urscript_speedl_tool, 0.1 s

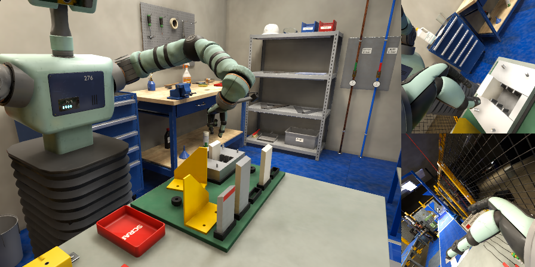R -286 -122 462, 100 7 2, 2 2 -100, 81, tips 13 -10 103, 18 89 104, 3 90 105. L 51 245 782, -1 100 1, 64 1 -77, 14, tips 12 -20 105, 12 -59 106, 5 -36 57. Base. Camera 401, 0 30 95, 100 0 0

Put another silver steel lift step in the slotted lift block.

speedl(in_tool([-0.001, 0.005, -0.002, 0.00, 0.00, 0.00]), a=5) # right
rq_move(0) # right
set_thumb([0.000, 0.000, 0.000]) # right
set_index([0.000, 0.000, 0.000]) # right
set_middle([0.000, 0.000, 0.000]) # right
speedl(in_tool([-0.072, 0.126, -0.099, 0.00, 0.00, 1.32]), a=5) # left
rq_move(204) # left
set_thumb([0.000, 0.000, 0.000]) # left
set_index([0.000, 0.000, 0.000]) # left
set_middle([0.000, 0.000, 0.000]) # left
set_base([0.000, 0.000, 0.00])
